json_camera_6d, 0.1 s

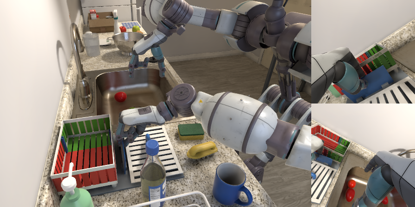R -35 -118 842, 2 83 56, -100 4 -4, 68, tips 21 -2 153, 21 118 155, 9 54 93. L -109 128 722, -43 81 41, 87 26 42, 0, tips 22 -48 152, 25 -65 155, 9 -55 79. Base. Camera 1496, -1 -83 -55
{"right": {"position": [-0.035, -0.118, 0.842], "rotation": [0.056, 0.556, -0.829, -0.998, 0.044, -0.038], "gripper": 0.068, "thumb": [0.021, -0.002, 0.153], "index": [0.021, 0.118, 0.155], "middle": [0.009, 0.054, 0.093]}, "left": {"position": [-0.109, 0.128, 0.722], "rotation": [-0.232, -0.534, 0.813, 0.872, 0.257, 0.417], "gripper": 0.000, "thumb": [0.022, -0.048, 0.152], "index": [0.025, -0.065, 0.155], "middle": [0.009, -0.055, 0.079]}, "base": [0.000, 0.000, 0.000]}

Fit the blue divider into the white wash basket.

{"right": {"position": [-0.035, -0.118, 0.842], "rotation": [0.056, 0.556, -0.829, -0.998, 0.044, -0.037], "gripper": 0.068, "thumb": [0.021, -0.003, 0.153], "index": [0.022, 0.118, 0.155], "middle": [0.009, 0.054, 0.092]}, "left": {"position": [-0.110, 0.126, 0.721], "rotation": [-0.229, -0.534, 0.814, 0.871, 0.261, 0.416], "gripper": 0.000, "thumb": [0.025, -0.073, 0.142], "index": [0.030, -0.039, 0.142], "middle": [0.009, -0.056, 0.079]}, "base": [0.000, 0.000, 0.000]}
